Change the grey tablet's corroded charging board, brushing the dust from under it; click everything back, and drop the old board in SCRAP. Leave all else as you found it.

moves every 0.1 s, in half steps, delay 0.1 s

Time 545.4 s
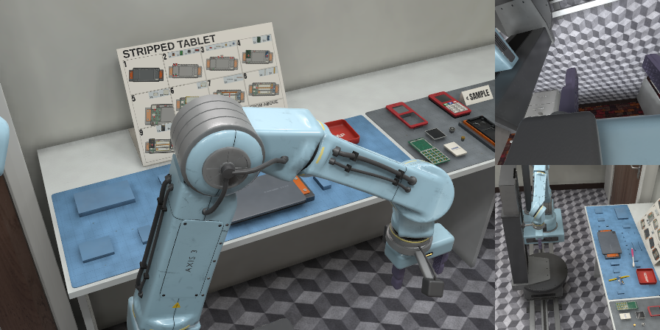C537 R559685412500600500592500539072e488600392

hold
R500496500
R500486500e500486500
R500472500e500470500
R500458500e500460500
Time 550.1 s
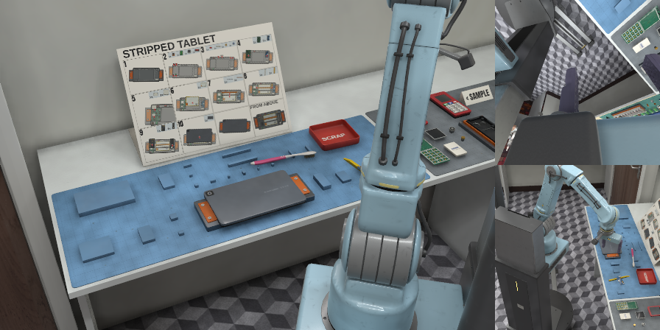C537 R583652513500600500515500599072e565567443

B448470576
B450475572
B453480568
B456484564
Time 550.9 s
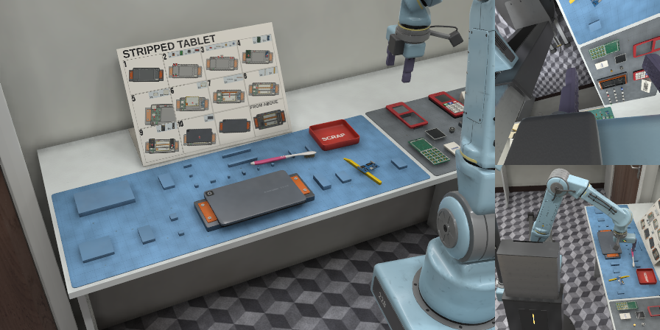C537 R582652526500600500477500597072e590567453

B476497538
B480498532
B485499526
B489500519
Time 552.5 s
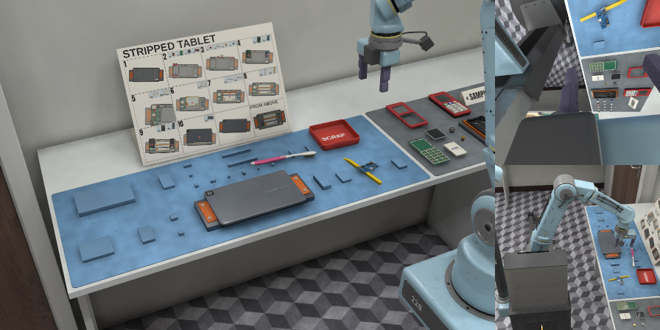C537 R565659523506599486462516591072e590572466

R413540481475500491500
R412540483475500491500
R413540485475500491500
R413540485476500490500
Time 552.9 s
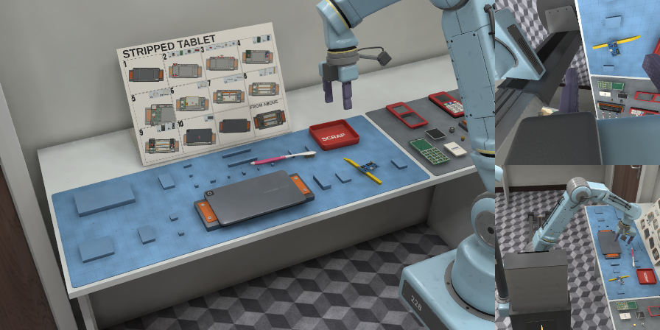C537 R549667519512594470463533587072e580578475

R413542485476500490500
R411542485475500491500
R414542486475500491500
R413542488476500490500
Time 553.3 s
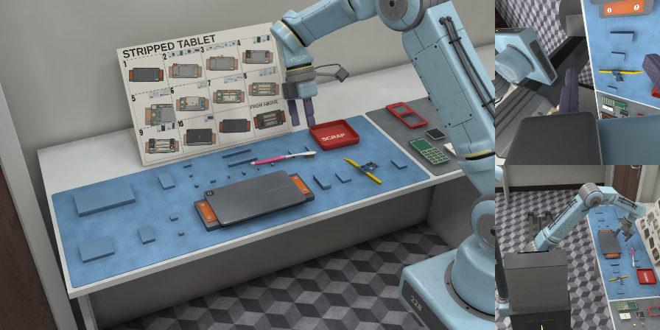C537 R529676515519586453467551579072e565592486

R411544489476500490500
R413544488477500492500
R415546489477500492500
R418550488477500492500
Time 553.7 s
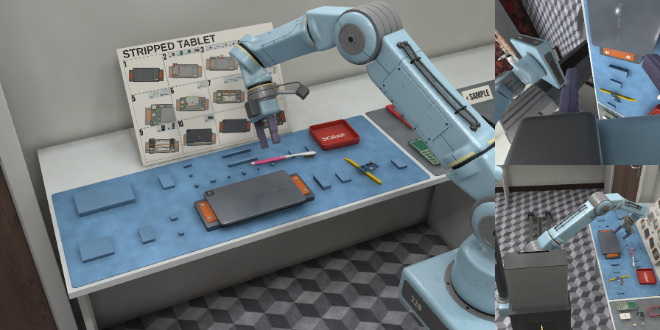C537 R508686512526573437471569567072e547619496

R443558492483500493500
R471560496
R489540499498502499500
R497516501
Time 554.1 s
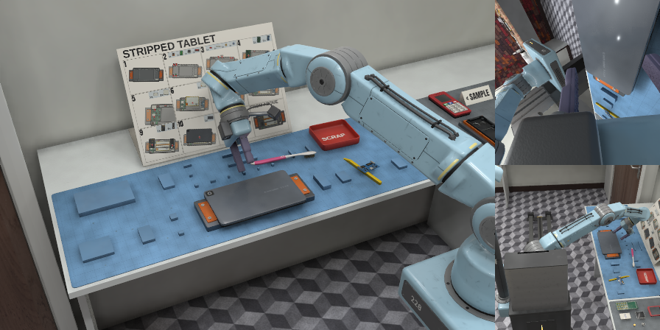C537 R497697511530565430474576560072e541635498

R501502503500500500500
hold
hold
hold
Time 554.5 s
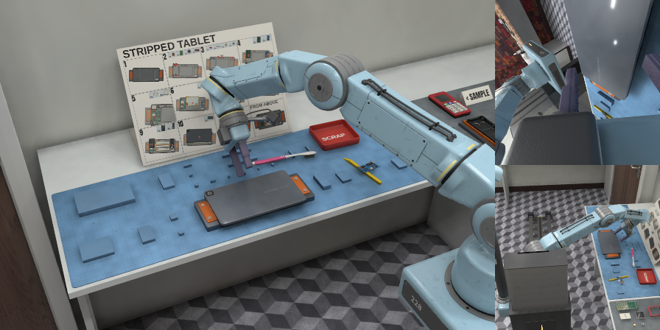C537 R497699511529565430474576560072e540637498

R503514495
R508528489
R507522486
R506506489
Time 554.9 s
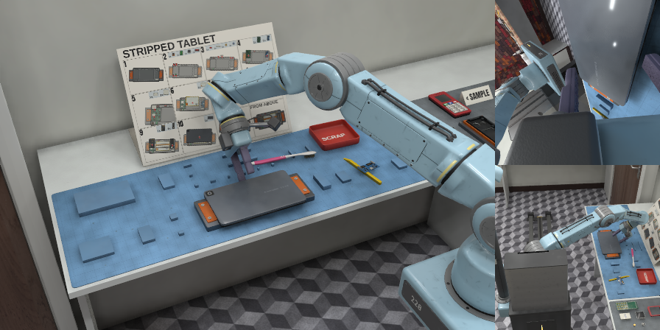C537 R498703509529565430475576559072e540637498

R504498493
R502496496
R502492496
R502490496
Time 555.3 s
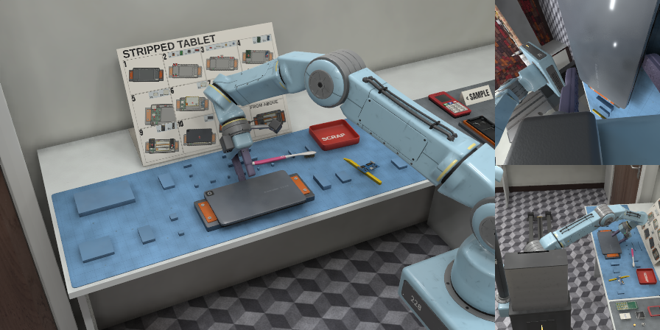C537 R498703509529565430474576560072e541635498

R502490496
R501492498
R501490498
R501490498
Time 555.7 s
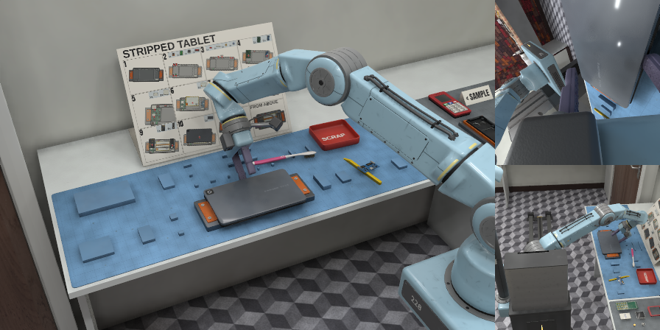C537 R498701508529565430474576560072e541634498

hold
hold
hold
hold
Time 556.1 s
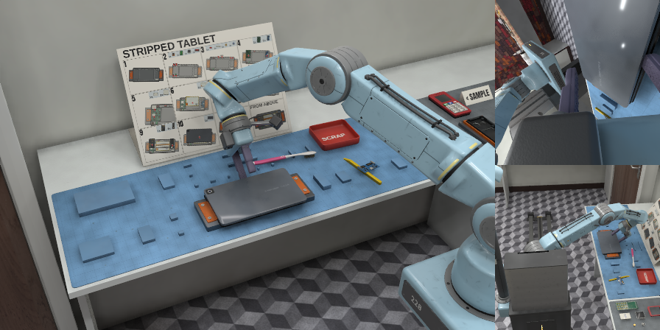C537 R499700508529565430475576560072e541633498

hold
hold
hold
R503506495512500507500
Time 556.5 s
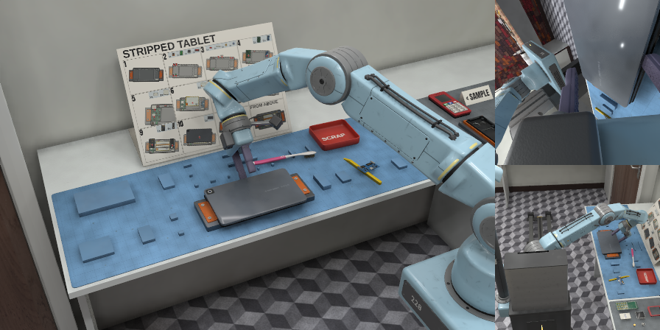C537 R499700508529565430475576560072e541634498

R504514488527500512500
R505518482537500515500e504416454
R506522485541500517500e503416447
R506522489543502518500
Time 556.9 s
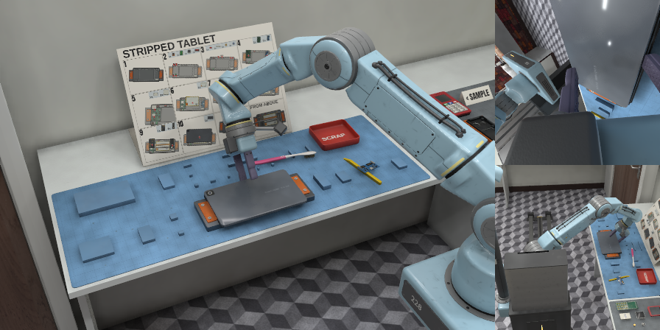C537 R499704505523580445468560574072e542622492

R505524491544502519500
R502524492541500517500
R501518494532498512500
R502512496520498509500
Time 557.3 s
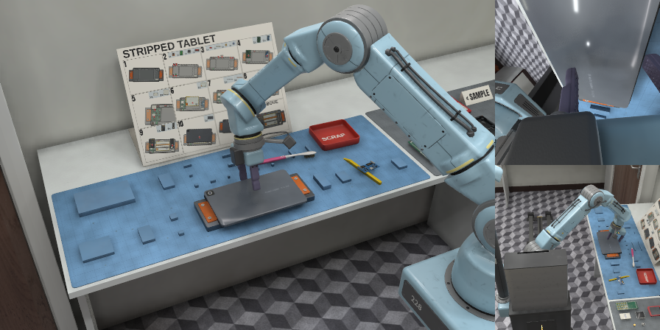C537 R500709503511595471463531588072e543608482

R502506496
hold
R501500498
R502496496
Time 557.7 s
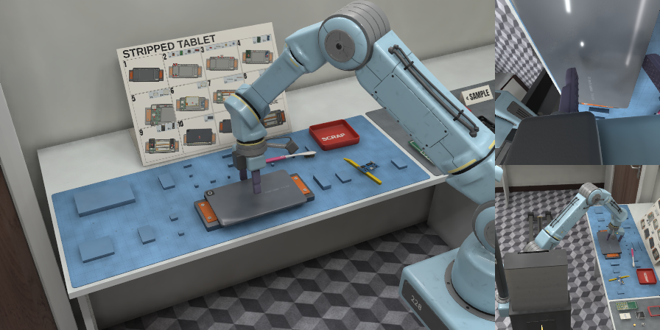C537 R501710503508597477462524589072e543604478

R501488498
R500486500
R500492500
R500498500
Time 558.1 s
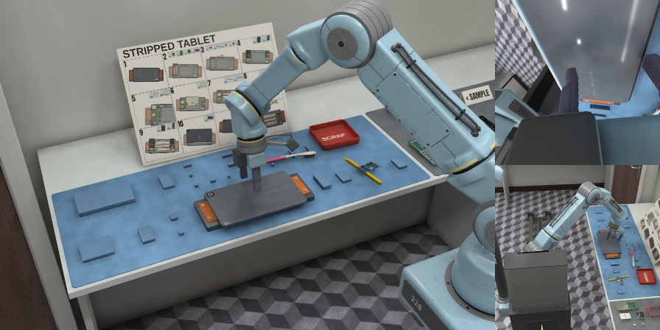C537 R501708502508597477462524589072e544603478

hold
hold
R504494488522500509500
R507490479543502516460
R509484471551500520460
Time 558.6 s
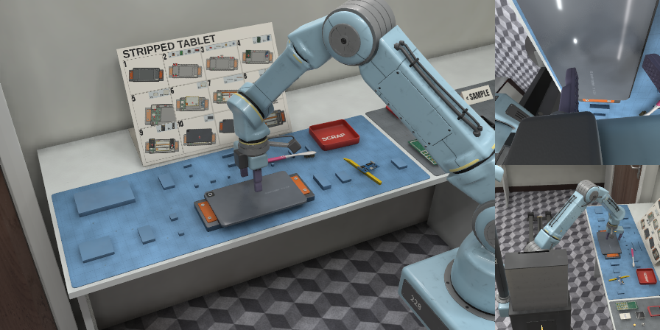C537 R502707500502600493462507592072e545597470

R510490473552500521460
R510490476549500519460
R508492477541500517467
R507496483535500514500
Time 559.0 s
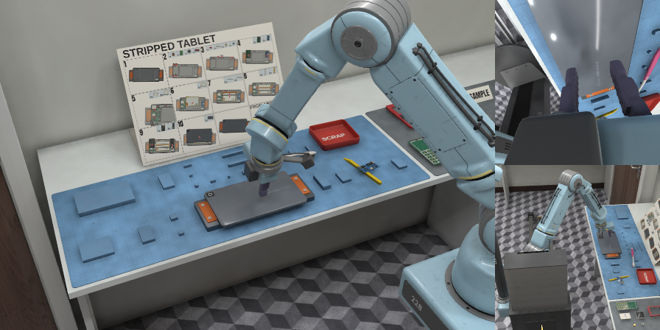C537 R504705495488595527464470588022e543589448

R505496482534500513500
R505496482534500513500
R505498482536500512500
R505498482538500513500e462548380
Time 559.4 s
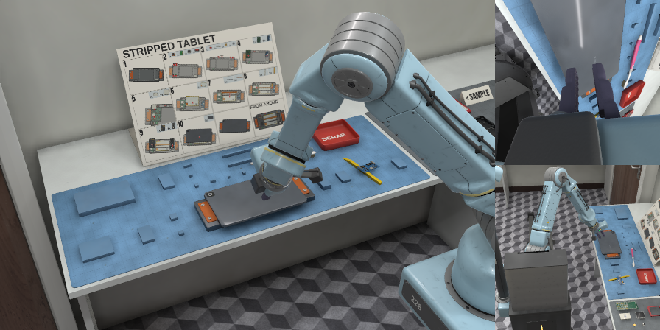C537 R505704492479586547468448579018e538591431

R506498480539500516500e467556387
R510498481545500517500e463580374
R510496473551500518500
R509496475547500518500
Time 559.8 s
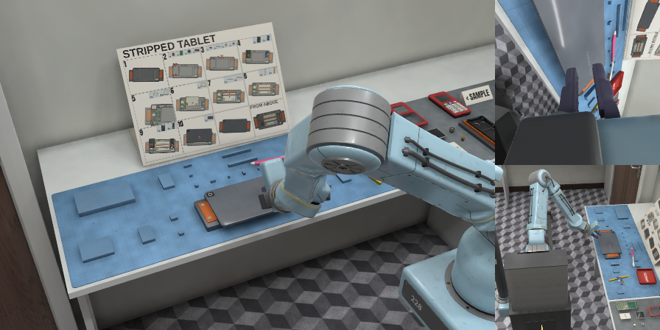C537 R507704487470563571476422559018e530604405

R507498483537500515500
R503502490523500508500
R500506496
R502506501502500501500
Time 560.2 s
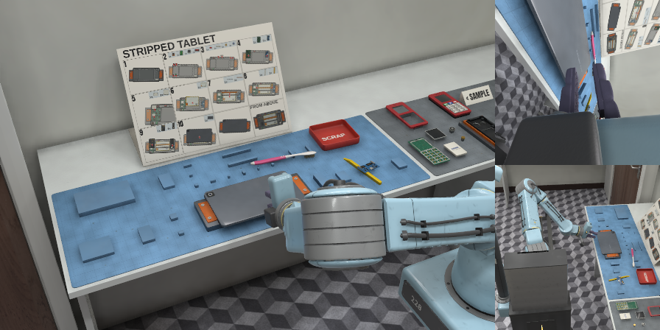C537 R508703484465542584484409539018e527626382

hold
hold
hold
R498520504519500508500e485566481
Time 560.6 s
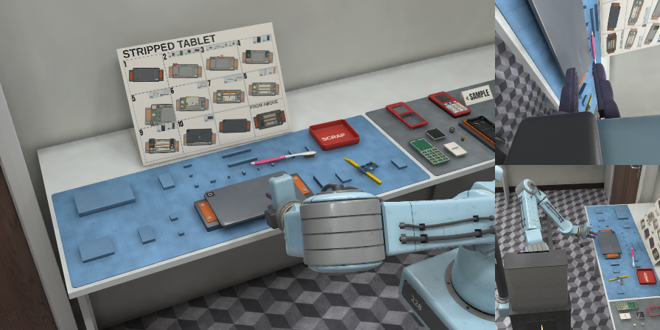C537 R509704484465542584485409539018e526627382

R495540509537500515500e474634464
R494554511540500514500e476652469
R497556514530500511500e486640484
R494546520519500508500e488598501
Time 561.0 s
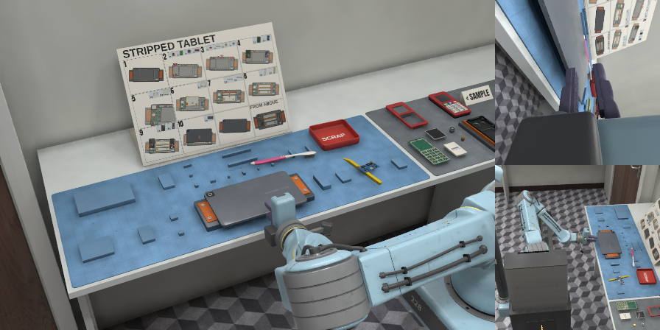C537 R508714486462515591494401514018e522656376

R491526522e484548517
R493508521e489512521
R494498515e493500514
R496490507
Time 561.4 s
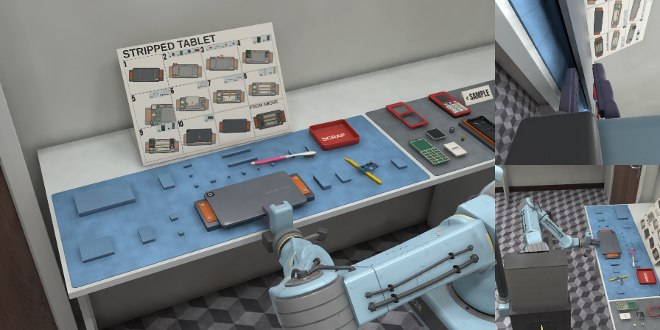C537 R506717490462512592496401511018e520662379

R498484504
R499480502
R499480502
R499488506
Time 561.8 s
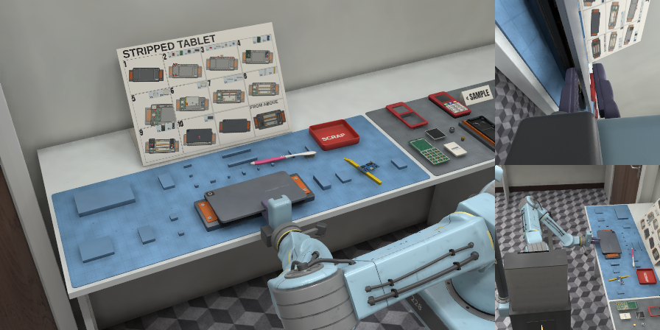C537 R506714491462512592496401511018e519659380

R496498512500500500482
R495502509
hold
hold
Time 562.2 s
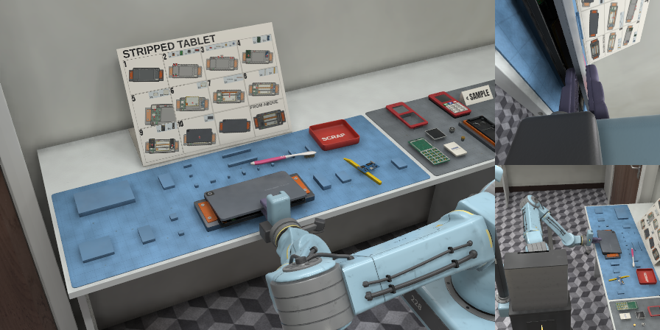C537 R505713493462512592496401511005e519658381

R500500500
hold
hold
hold
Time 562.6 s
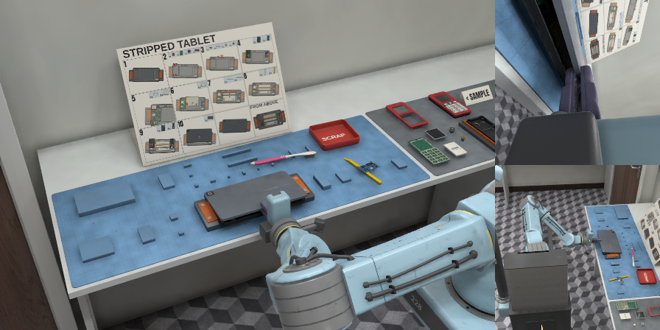C537 R505713493462512592496401511004e519658381

R501498498519500508500
R497494494535500514500
R475482478530500511500e528570456
R451474465513500505500
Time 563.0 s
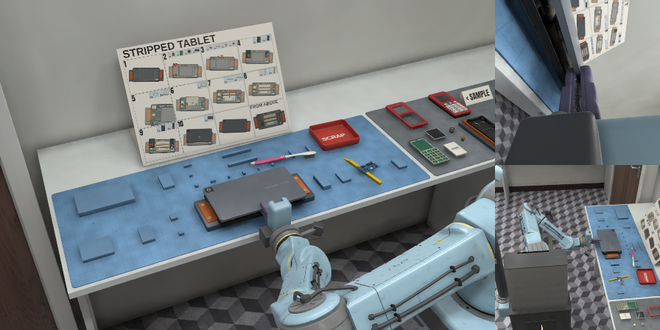C537 R504712491461495592502400495004e522671376

R427480454
R408494447
R401500443
R401502443e497472501
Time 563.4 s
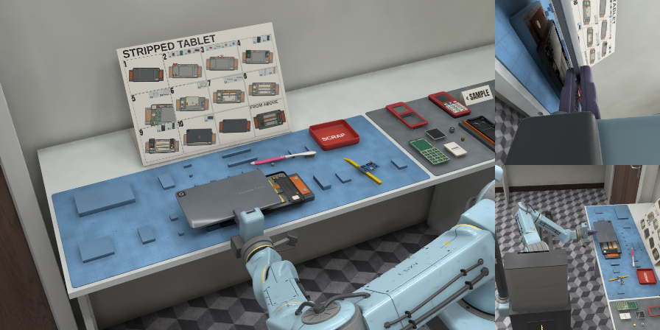C537 R484709479462492592503400493004e526667369

R402502446e491470513
R400502445e488474519
R401502443
R401502443
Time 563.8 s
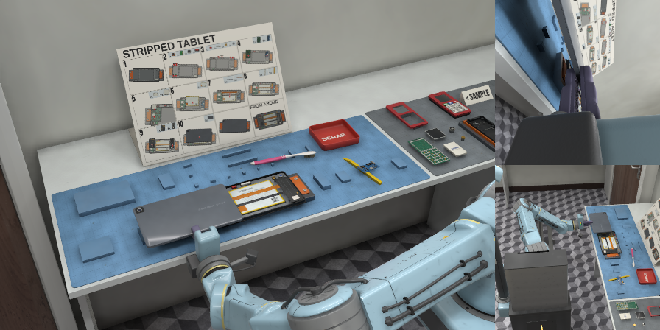C537 R463709467462492592503400493004e523661373

R402502446
R402504446
R405510448
R413518450
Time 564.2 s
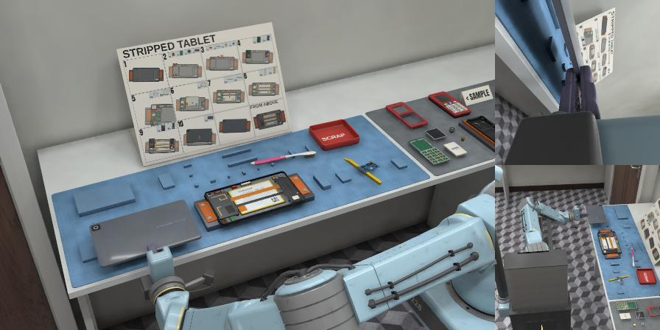C537 R444710456462492592503400493004e520661379

R441538462502498501500
R471558478
R489552490
R497530496
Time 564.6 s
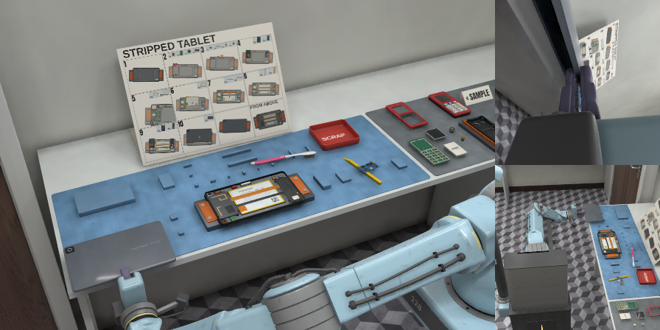C537 R433719448461491592504400492004e516674388

hold
R499504502
hold
hold
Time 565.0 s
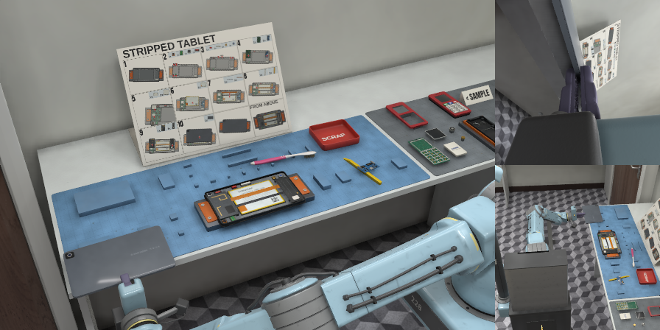C537 R433721448461491592504400492004e516676388

R500502500498500499510
hold
hold
hold
